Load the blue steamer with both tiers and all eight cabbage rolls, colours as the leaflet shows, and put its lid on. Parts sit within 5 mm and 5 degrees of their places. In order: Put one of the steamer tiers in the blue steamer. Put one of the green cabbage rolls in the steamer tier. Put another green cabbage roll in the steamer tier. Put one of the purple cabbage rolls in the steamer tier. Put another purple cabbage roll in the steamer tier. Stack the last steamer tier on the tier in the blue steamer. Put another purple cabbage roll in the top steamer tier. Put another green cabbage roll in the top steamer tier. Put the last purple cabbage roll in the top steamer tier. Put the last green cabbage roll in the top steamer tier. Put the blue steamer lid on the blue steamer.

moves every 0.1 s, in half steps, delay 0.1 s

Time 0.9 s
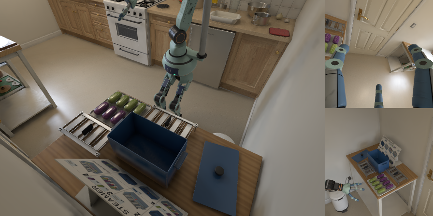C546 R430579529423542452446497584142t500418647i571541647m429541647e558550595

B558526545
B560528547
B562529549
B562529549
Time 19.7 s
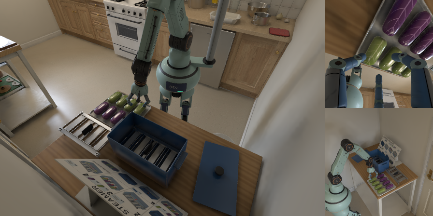C546 R466663419481598510415479548067t500458647i536521646m464521647e506533457

R498514498500502500500
R496530497502504500500
R496540497
R498542498
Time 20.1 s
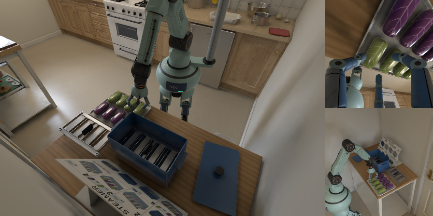C546 R466667419481598511416478550067t500458647i536521646m464521647e505534455

R500536498
R502528500
R502520500
R500516500
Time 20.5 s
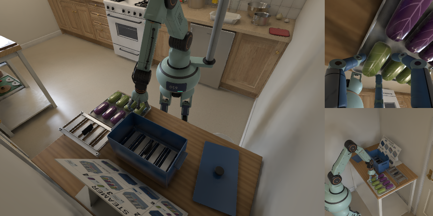C546 R466674419481598511416478550067t500458647i536521646m464521647e502539450

hold
hold
Rt500506500i495497500m505496500
Rt500512500i490494500m511493500
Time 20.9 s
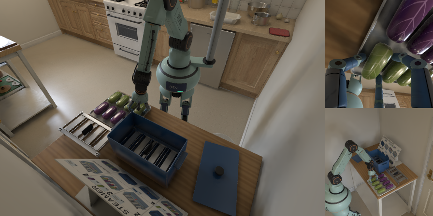C546 R466675418481598511416478550068t500458647i536521646m464521647e502540449

Rt500512500i490494500
Rt500501499m507496499
Rt500503498i498498499m503497498
Rt500505498i498497498m503496497
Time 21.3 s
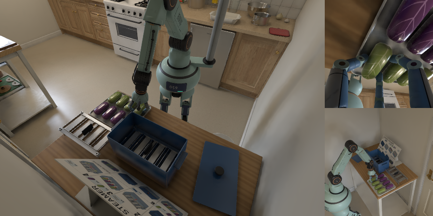C546 R466675418481598511416478550053t500463647i528518647m472518647e502540449

Rt500508498i496496498m505496498
Rt500508499m504496499
hold
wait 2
R500482500
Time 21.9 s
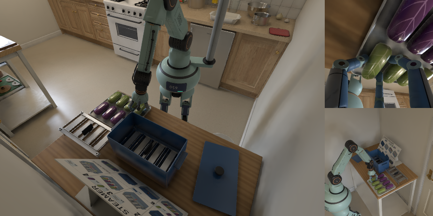C546 R466675418481598511416478550049t500465647i527517646m474517646e502540449

R500462498498500500500
R500442490496500499500
R499426482492500501500
R498414467488500500500
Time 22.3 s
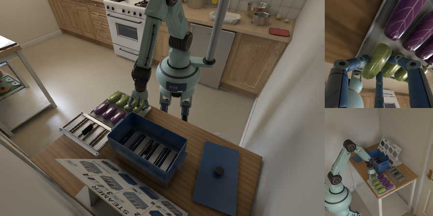C546 R466668418482598510416479550047t500466647i526517646m475516646e504536453

R497408459486498501500
R498408455484498501500
R498410453480500500500
R498414445476500500500
